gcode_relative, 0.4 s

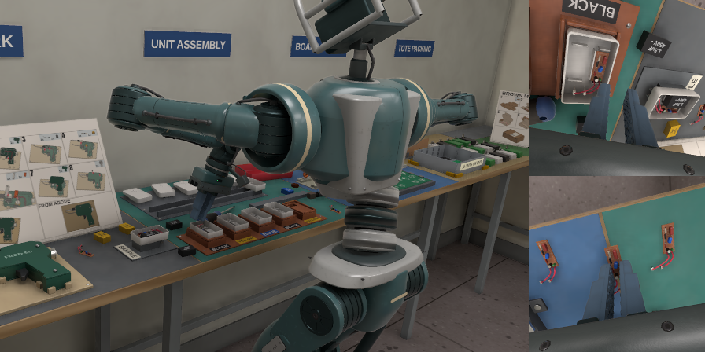R 292 -404 52, 1 2 -100, 0 100 2, 8. L 338 172 76, 9 32 -94, -4 95 32, 16. Base. Camera -705 987 618, 67 -67 -30, -68 -73 9

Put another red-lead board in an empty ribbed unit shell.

T1 G91 G1 X9.2 Y68.6 Z23.8 A4.2 B-0.7 C0.0 S5.9
T2 G91 G1 X23.7 Y67.9 Z5.8 A-5.2 B0.0 C5.0 S24.3
